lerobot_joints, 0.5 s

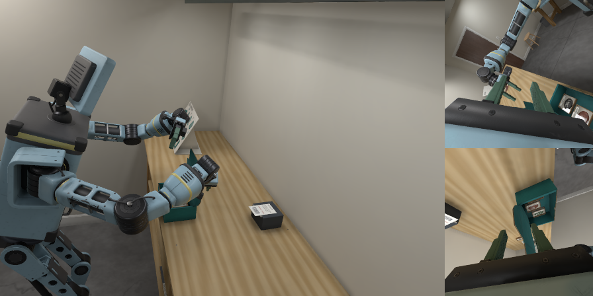R joints 101 43 -66 76 106 -81 -46, 601 -212 1078, 11 58 -80, -98 20 1, 50. L joints 90 15 -39 70 121 -88 52, 521 0 1204, -36 -89 -27, -19 35 -92, 50. Torso joints 461. Base. Camera 262 -1230 1754, 35 84 -41, 94 -33 10
{"right_j1.pos": 100.8, "right_j2.pos": 42.8, "right_j3.pos": -66.3, "right_j4.pos": 75.7, "right_j5.pos": 106.2, "right_j6.pos": -80.7, "right_j7.pos": -46.5, "right_grip.pos": 46, "left_j1.pos": 90.5, "left_j2.pos": 15.2, "left_j3.pos": -39.2, "left_j4.pos": 70.2, "left_j5.pos": 121.2, "left_j6.pos": -87.6, "left_j7.pos": 52.1, "left_grip.pos": 46, "t1.pos": 460.8, "forward.pos": 0.0, "left.pos": 0.0, "turn_left.pos": 0.0}

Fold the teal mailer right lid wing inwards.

{"right_j1.pos": 100.7, "right_j2.pos": 42.7, "right_j3.pos": -66.4, "right_j4.pos": 75.7, "right_j5.pos": 106.2, "right_j6.pos": -80.6, "right_j7.pos": -46.6, "right_grip.pos": 46, "left_j1.pos": 87.1, "left_j2.pos": 20.8, "left_j3.pos": -39.3, "left_j4.pos": 62.1, "left_j5.pos": 129.9, "left_j6.pos": -84.6, "left_j7.pos": 77.1, "left_grip.pos": 46, "t1.pos": 461.3, "forward.pos": 0.1, "left.pos": 0.0, "turn_left.pos": 0.0}
